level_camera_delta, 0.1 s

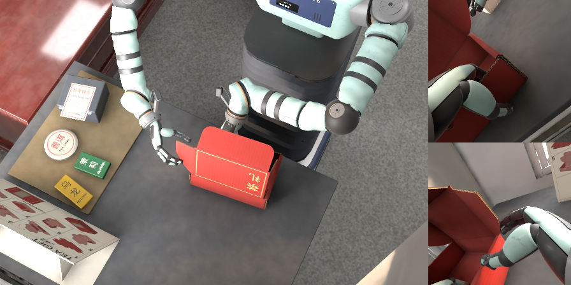R -88 1510 670, 92 25 -30, -31 0 -95, 55, tips 13 7 105, 18 76 105, 3 72 105. L 28 1604 728, 1 100 4, 45 -4 89, 20, tips 13 -22 105, 18 -54 105, 4 -56 105. Base. Camera 2420, 0 91 42, 100 0 0

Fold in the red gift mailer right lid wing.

R501501501500500500497t500500500i500493500m500500500 L501504500501500499504t500500500i500495501m500498501 B500500500
